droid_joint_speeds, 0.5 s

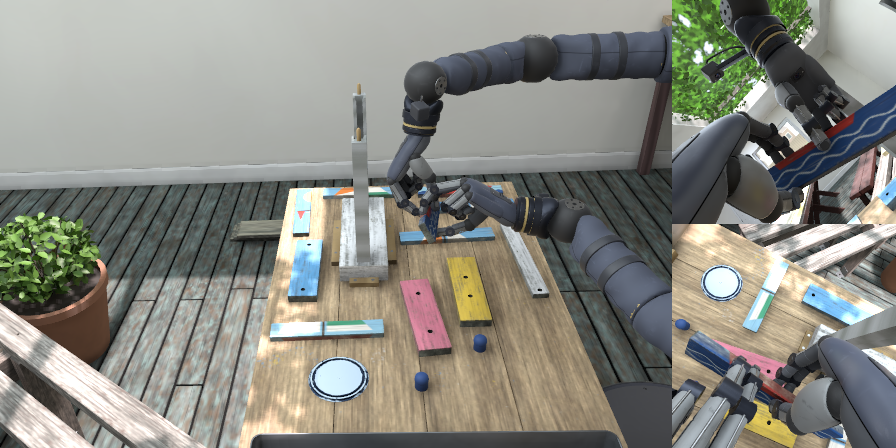R joints 89 5 -82 53 87 -82 54, 621 40 202, -50 24 -83, 86 3 -51, 7, tips 15 35 124, 23 58 125, 7 57 125, -10 40 65, -21 39 58. L joints 45 37 -68 116 -37 -62 71, 614 94 212, 86 3 -50, -50 24 -83, 32, tips 15 -21 124, 23 -68 125, 6 -69 125, -10 -42 56, -22 -41 51. Torso joints 685. Base. Camera 684 1010 779, 9 -84 -53, -100 -7 -5

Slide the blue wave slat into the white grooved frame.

[0.00, 0.00, 0.00, 0.00, 0.00, 0.00, 0.00, 1.00, 0.000, 0.003, -0.001, -0.001, -0.003, -0.003, -0.002, -0.003, -0.002, 0.000, 0.000, -0.008, -0.001, 0.000, -0.006, 0.00, 0.00, 0.00, 0.01, 0.00, -0.01, 0.00, 0.63, -0.006, 0.061, 0.016, 0.004, -0.032, 0.008, 0.001, -0.030, 0.011, 0.000, 0.002, 0.000, 0.000, 0.000, 0.000, 0.000, 0.000, 0.000, 0.000]
